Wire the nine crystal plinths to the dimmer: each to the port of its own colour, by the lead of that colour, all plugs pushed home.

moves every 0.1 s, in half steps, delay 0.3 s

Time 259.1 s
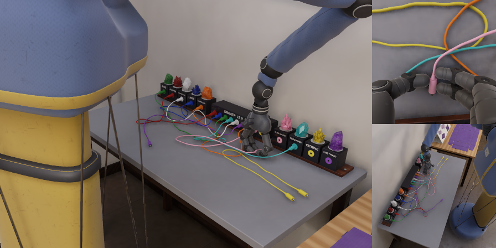C524 R571676587500600500446500584009t500481658i515510660m485515660e612518517

Rt500522486i500483489
Rm500482490
Ri500482489
Rt500521486
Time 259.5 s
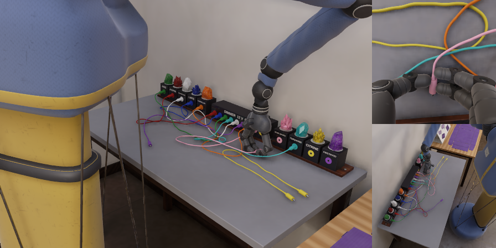C524 R571676587500600500446500584004t500485657i515509659m485513659e612518517

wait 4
R499478498
R501456497
R501432497504496503500t500519488i500484491m500484491e509466466
R506416494506492506500t500516491i500487493m500486493e513454443
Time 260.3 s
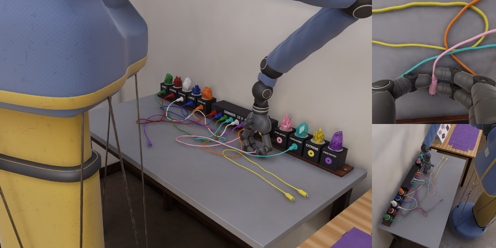C524 R571676587500600500446500584004t500485657i515509659m485513659e613517516

R522406486510484510500t500517490i500486492e512450405
R540416478515480515500t500519488i500484490m500483491e507454383
R555470484514482517500t500521486i500482489m500481489
R556530499510484515500t500522485i500481488
